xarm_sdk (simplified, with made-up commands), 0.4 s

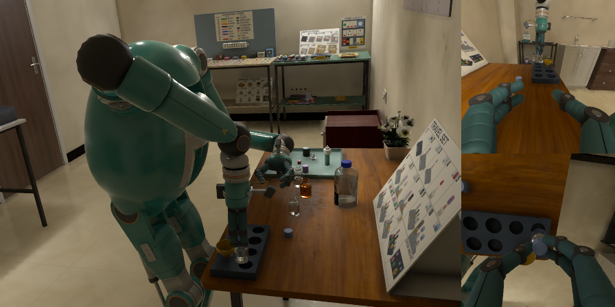R 360 -340 95, -1 -2 -100, 21 -98 1, 13, tips 0 -15 145, 12 15 146, -12 15 146. L 355 10 80, 3 -99 -16, -100 -3 0, 44, tips 0 31 145, 12 -31 147, -12 -30 146. Base. Camera 627 -1092 587, -32 88 -34, 95 31 -8
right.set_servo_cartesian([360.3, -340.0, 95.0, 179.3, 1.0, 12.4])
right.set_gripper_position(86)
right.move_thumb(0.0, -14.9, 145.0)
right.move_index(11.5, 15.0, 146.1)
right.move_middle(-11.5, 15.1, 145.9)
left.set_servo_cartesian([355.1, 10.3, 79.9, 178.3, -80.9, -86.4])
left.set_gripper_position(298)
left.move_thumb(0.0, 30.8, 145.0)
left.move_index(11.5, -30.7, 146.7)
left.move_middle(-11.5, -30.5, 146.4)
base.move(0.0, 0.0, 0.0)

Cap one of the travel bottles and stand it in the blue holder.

right.set_servo_cartesian([367.2, -338.1, 85.9, 179.3, 0.5, 12.4])
right.set_gripper_position(0)
right.move_thumb(0.0, 10.4, 131.7)
right.move_index(11.5, -5.4, 137.5)
right.move_middle(-11.5, -7.2, 135.6)
left.set_servo_cartesian([355.1, 10.6, 79.9, 178.2, -80.9, -86.4])
left.set_gripper_position(302)
left.move_thumb(0.0, 31.4, 145.0)
left.move_index(11.5, -31.7, 146.5)
left.move_middle(-11.5, -30.7, 146.2)
base.move(-0.2, 0.0, 0.0)
